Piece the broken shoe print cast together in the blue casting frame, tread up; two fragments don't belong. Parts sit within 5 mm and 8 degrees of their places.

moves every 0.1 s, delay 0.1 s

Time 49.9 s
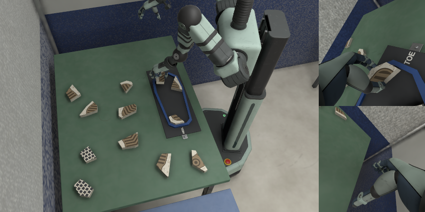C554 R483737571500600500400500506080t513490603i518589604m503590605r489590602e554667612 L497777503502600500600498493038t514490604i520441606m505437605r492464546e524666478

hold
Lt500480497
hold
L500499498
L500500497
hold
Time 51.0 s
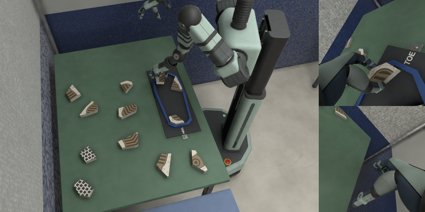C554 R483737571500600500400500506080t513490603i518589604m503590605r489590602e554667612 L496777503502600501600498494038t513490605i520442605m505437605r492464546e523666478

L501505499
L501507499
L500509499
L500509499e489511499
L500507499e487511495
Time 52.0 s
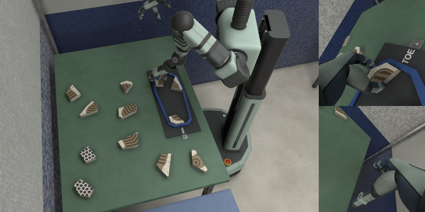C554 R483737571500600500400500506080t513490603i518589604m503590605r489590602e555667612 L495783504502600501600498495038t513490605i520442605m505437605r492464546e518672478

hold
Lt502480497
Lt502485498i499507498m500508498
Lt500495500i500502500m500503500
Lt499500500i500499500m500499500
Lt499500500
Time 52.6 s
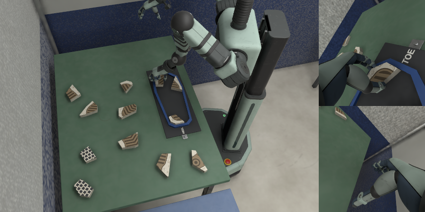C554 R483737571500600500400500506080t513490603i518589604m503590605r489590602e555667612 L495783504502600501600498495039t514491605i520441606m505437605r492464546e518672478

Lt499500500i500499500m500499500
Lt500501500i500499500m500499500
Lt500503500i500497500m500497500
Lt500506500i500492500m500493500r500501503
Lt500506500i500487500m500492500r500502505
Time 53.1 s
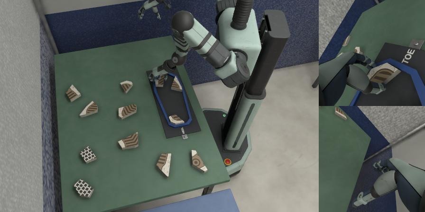C554 R483737571500600500400500506080t513490603i518589604m503590605r489590602e555667612 L495783504502600501600498495044t513493605i521439606m505434606r492464546e518672478

Lt500502500r500502506
Lt500499500r500501505
Lt500497500r500501504
L501498499i499500500
L501490499
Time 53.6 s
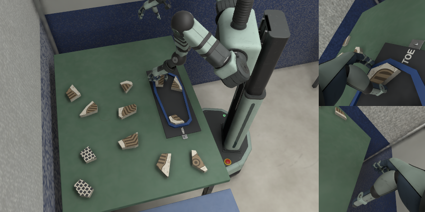C554 R483737571500600500400500506080t513490603i518589604m503590605r489590602e555667612 L495783504502600501600498495058t513496605i521426606m505427606r492466554e518672478

L499481498500501500500
L490475493500504500500
L479474486500508500500
L466483477500513501500
L457494471500516501500
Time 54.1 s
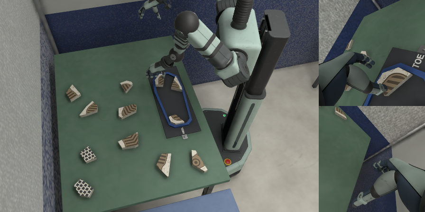C554 R483737571500600500400500506080t513490603i518589604m503590605r489590602e555667612 L491773501502600500599498489056t513495605i520426606m505427606r492467555e520665466

L453500467500518501500
L452501467499518501500
L453500468499519501500
L454499469499519501500
L454499469500518501500
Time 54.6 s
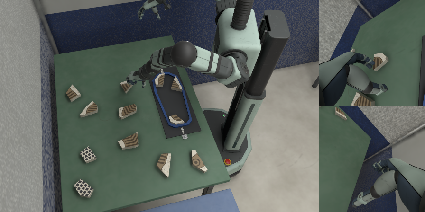C554 R483737570500600501400500506080t513490603i518589604m503590605r489590602e555668612 L467772486502600500591498458056t513495605i520426606m505427606r492467555e517673435

L455501470500518501500
L455501470499518501500
L456500471499518501500
L459499474500516500500
L466499477500513500500
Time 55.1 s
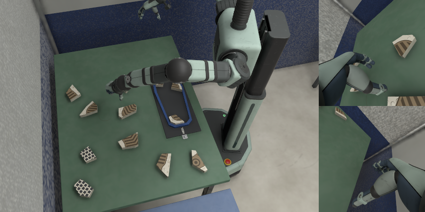C554 R483737570500600501400500506080t513490603i518589604m503590605r489590602e555667612 L442772470502600500572499430056t513495605i520426606m505427606r492467555e512684428

L476499484499510501500
L484499489499507501500
L493498495
L499499498
hold
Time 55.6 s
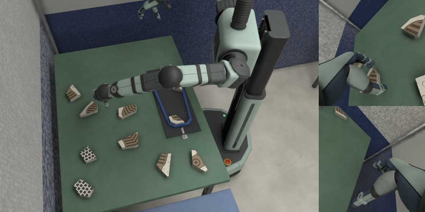C554 R483737570500600501400500506080t513490603i518589604m503590605r489590602e555667612 L429772463502600499559498419056t513495605i520426606m505427606r492467555e507695431

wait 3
L501499501
hold
hold
L501499501
hold
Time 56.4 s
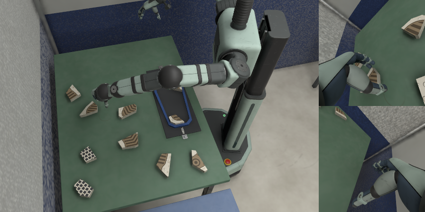C554 R483737570500600501400500506080t513490603i518589604m503590605r489590602e555667612 L429772463502600499559499420056t513495605i520426606m505427606r492467555e507695431

hold
B503501500
B513503500
B525506500
B534508501
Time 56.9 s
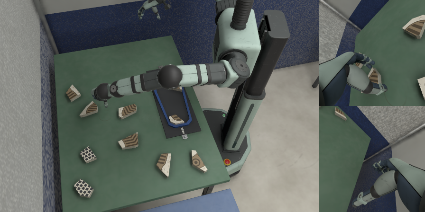C554 R482736570500600500400500506080t513490603i518589604m503590605r489590602e553667611 L428771463501600499560499420056t513495605i520426606m505427606r492467555e504695430

B536509501
B532508501
B521505500
hold
L508494501
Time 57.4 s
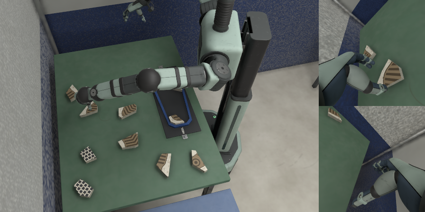C554 R462738566501600501400501506080t513490603i518589604m503590605r489590602e536667609 L409773459502600500560498420056t513495605i520426606m505427606r492467555e488695427

L506495501500500501500
hold
hold
hold
hold
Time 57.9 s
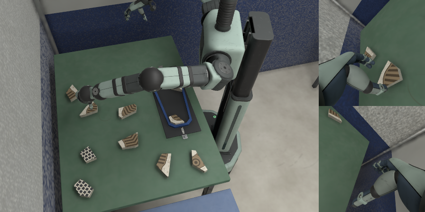C554 R465737567500600501400500506080t513490603i518589604m503590605r489590602e536667609 L411772460501600500560499420056t513495605i520426606m505427606r492467555e488695427

hold
hold
hold
L501507502t500502500i500498500m500498500
L502516504t500504500i500496500m500496500
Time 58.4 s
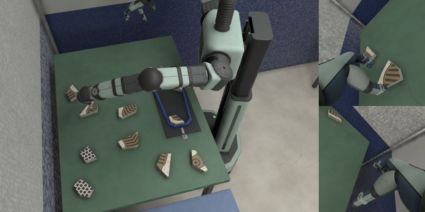C554 R465737567500600501400500506080t513490603i518589604m503590605r489590602e536667609 L411772460501600500560499420056t513495605i520426606m505427606r492467555e488695427

L503521504500501499500
L503522503
L503519502
L502514500
L501507500
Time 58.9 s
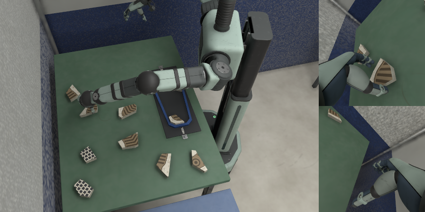C554 R464737567500600501400500506080t513490603i518589604m503590605r489590602e536667609 L412782461503600500559498419064t513499605i520422606m505423606r492467555e486701428

hold
hold
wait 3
L502498499
hold
L501499499
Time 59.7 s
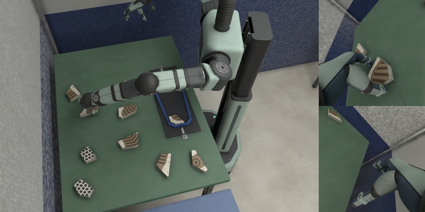C554 R464737567500600501400500506080t513490603i518589604m503590605r489590602e536667609 L412784461502600500559498419064t513499605i520422606m505423606r492467555e486702429

hold
hold
Lm500502500
Lt500496500i500503500m500505500
hold
Li500503500m500505500
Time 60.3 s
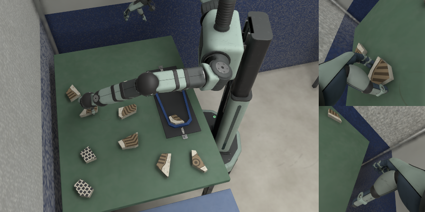C554 R464737567500600501400500506080t513490603i518589604m503590605r489590602e536667609 L412784461502600500559498419060t513497605i520424606m505426606r492467555e486702428

Lt500496500i500503500m500505500
Li500503500m500505500
Lt500496500i500503500m500505500
Lt500496500i500503500m500505500
Li500503500m500506500
